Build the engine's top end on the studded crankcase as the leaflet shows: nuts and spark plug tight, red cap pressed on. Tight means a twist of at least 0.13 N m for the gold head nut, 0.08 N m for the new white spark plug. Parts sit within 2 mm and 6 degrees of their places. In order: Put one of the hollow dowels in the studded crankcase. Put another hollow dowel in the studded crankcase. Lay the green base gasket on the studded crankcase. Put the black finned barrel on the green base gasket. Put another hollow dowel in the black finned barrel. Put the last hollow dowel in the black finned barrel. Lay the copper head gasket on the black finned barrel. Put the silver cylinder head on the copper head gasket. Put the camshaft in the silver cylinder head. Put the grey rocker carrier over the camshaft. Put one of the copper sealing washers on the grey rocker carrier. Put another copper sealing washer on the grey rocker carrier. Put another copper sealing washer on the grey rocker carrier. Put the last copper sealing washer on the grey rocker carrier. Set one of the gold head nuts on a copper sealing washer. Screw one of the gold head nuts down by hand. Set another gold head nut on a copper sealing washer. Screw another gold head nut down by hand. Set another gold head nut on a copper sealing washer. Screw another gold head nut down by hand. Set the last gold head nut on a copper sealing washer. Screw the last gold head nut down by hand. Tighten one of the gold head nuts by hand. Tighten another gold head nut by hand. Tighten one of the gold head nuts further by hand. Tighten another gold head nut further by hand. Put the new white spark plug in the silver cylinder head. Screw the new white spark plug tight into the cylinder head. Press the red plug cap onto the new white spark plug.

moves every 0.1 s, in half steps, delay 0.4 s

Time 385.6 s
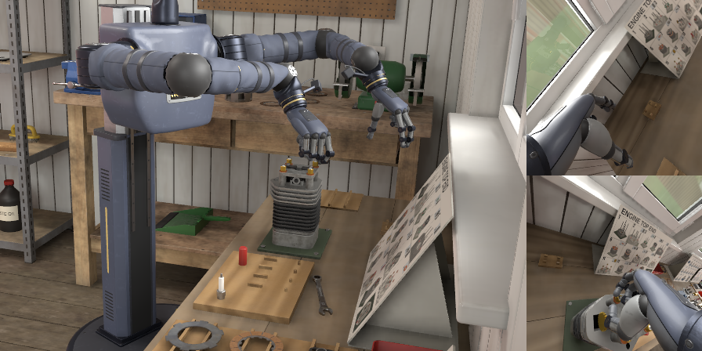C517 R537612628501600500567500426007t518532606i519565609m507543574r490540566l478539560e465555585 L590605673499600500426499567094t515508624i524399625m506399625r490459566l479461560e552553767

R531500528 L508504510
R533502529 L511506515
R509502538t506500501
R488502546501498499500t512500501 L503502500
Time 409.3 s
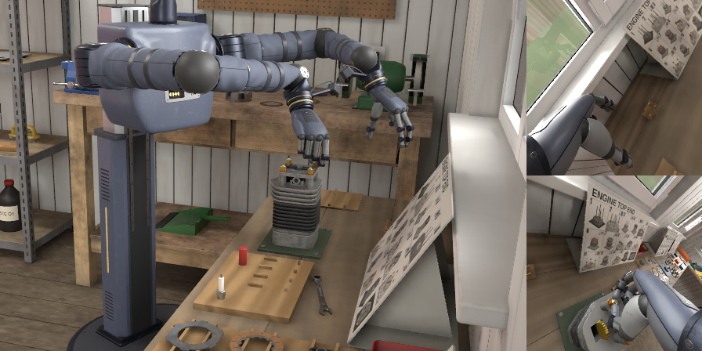C517 R538613624500600500538500407003t514534606i519558609m507545563r490543556l478542551e470554592 L588605671499600500426499568094t515508624i524399625m506399625r490459566l479461560e552553767

Rm500499507r500499503l500499503
Rm500500505r500501505l500500502
Rt501500500l501500502
hold
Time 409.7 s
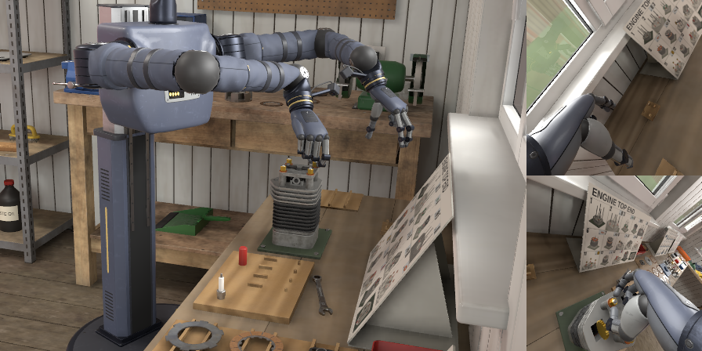C517 R538613624500600500538500407010t515529606i518565608m507544568r490541558l479540553e470554592 L588605671499600500426499568094t515508624i524399625m506399625r490459566l479461560e552553767

Rr500500502
R499500499500496500500l500500502
R499500499500492500500r500499501
R500500500500484500500r500499501l500500502
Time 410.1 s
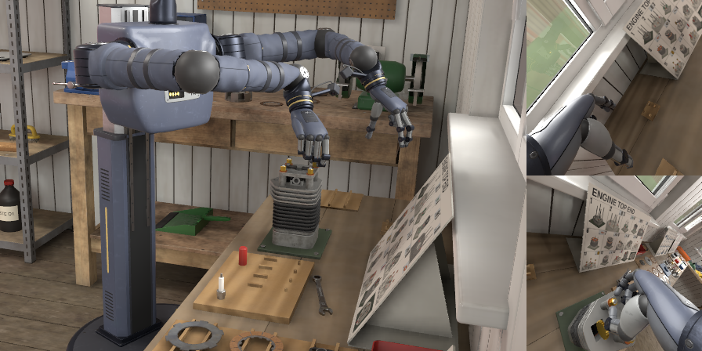C517 R538613624500600500538500407010t517529606i518565608m507543574r490541564l479539556e470554592 L588605671499600500426499568094t515508624i524399625m506399625r490459566l479461560e552553767

R500500500500476500500
R500500500500470500500
R500500500500468500500
R500500497500466500500e478490477
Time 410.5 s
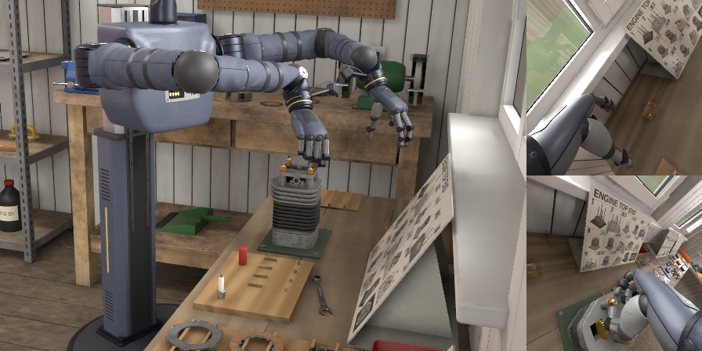C517 R538613624500600500542500409010t517529606i518565608m507544574r490541565l479539559e469554591 L588605671499600500426499568094t515508624i524399625m506399625r490459566l479461560e552553766

R500500497500466500500
R500498500501466499500
R500500500501466499500
R500500500500468500500
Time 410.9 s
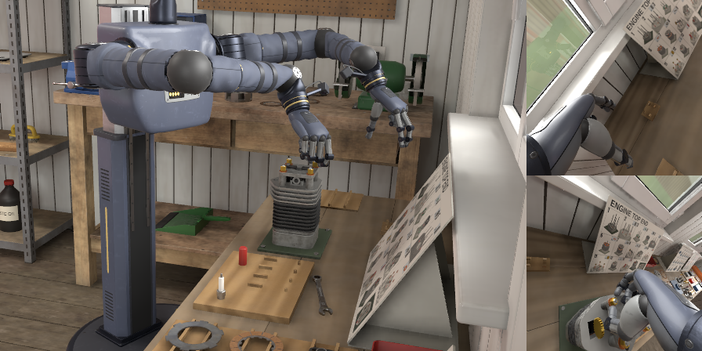C517 R538613624500600500562500421010t517529606i518565608m507544574r490540566l479539559e465553586 L588605671499600500426499568094t515508624i524399625m506399625r490459566l479461560e552553767

R500500500500470500500
R500500500500474500500
R500500500500482500500
R500500500500490500500
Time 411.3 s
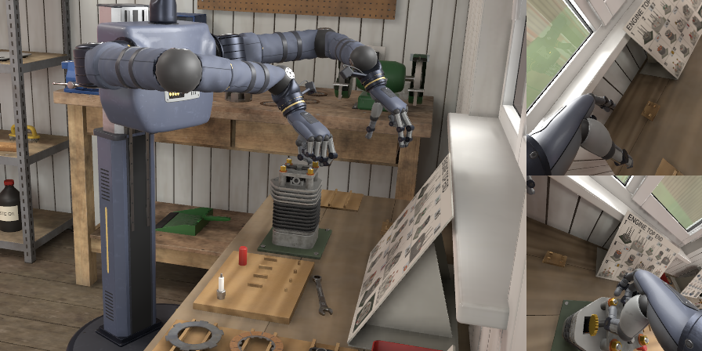C517 R538613624500600500580499440010t517529606i518565608m507544574r490540566l479539559e460553582 L588605671499600500426499568094t515508624i524399625m506399625r490459566l479461560e552553767

hold
hold
Rt500504500i500496500
Rt500505500i500495500
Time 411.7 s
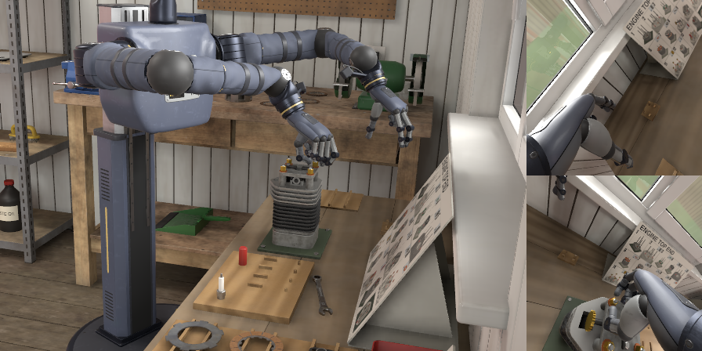C517 R538613624500600499589500455010t517529606i518565608m507544574r490540566l479539559e458554579 L588605671499600500426499568094t515508624i524399625m506399625r490459566l479461560e552553767

hold
Ri500495500
Rt500497500i500495500
Rt500497500i500499500
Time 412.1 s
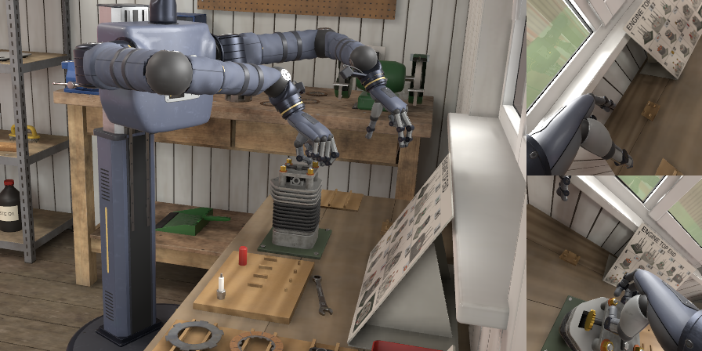C517 R538613624500600500590500456006t517532606i518562608m507544574r490540566l479539559e458554579 L588605671499600500426499568094t515508624i524399625m506399625r490459566l479461560e552553767

Rt501506496i501494496m500500499r500500499l500500499
Rt502514493i503488492m500500497r500500497l501500497
Rt502515492i503487491
Rt501509496i501490494m500500497r500500497
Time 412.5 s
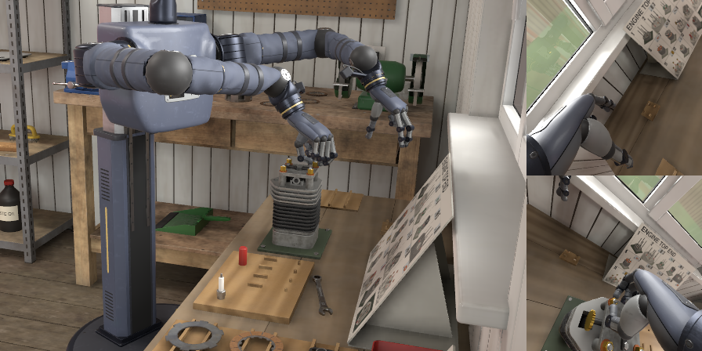C517 R538613624500600500589500455005t517531606i518559608m507544574r490540566l479539559e458554579 L588605671499600500426499568094t515508624i524399625m506399625r490459566l479461560e552553767

Rt501510495i500488493m500500497r500500497l501500498
R499498499t502512494i503487492m500500497l500500498
Rt502513493m500500497r500500497l500500498
Rt502516492i503484490m500500497r500500497l500500498
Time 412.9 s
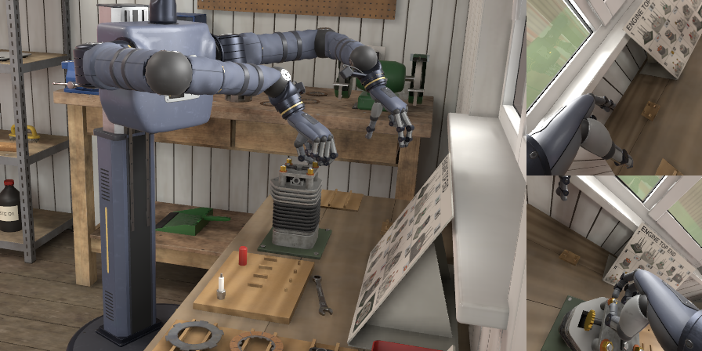C517 R538613624500600500590500456002t517534605i519559607m507544571r490540563l479539557e458554579 L588605671499600500426499568094t515508624i524399625m506399625r490459566l479461560e552553766

Rt502517491i504483490m500500497l500501498
Ri504482489m500500497r500501497l500501498
Rt502517490
Rt503518489i505481487m500501498l500501499
